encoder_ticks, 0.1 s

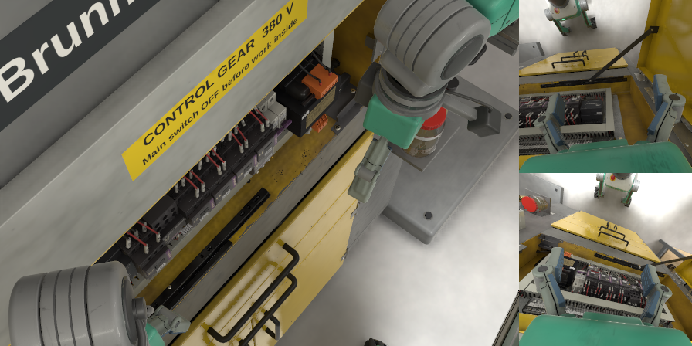R joints 152 18 73 99 -34 -88 71, 330 -57 1287, 5 0 -100, -2 100 0, 106. L joints 152 44 60 98 133 101 -133, 412 299 1279, 0 0 -100, 0 100 0, 116. Torso joints 321. Camera 226 330 1937, 29 -39 -88, -83 -55 -3
3778,2254,2883,3180,1656,1044,2855,106,3773,2544,2726,3166,3561,3194,533,116,321

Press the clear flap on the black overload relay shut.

3776,2211,2873,3180,1593,1122,2848,66,3772,2545,2725,3166,3561,3194,533,116,321
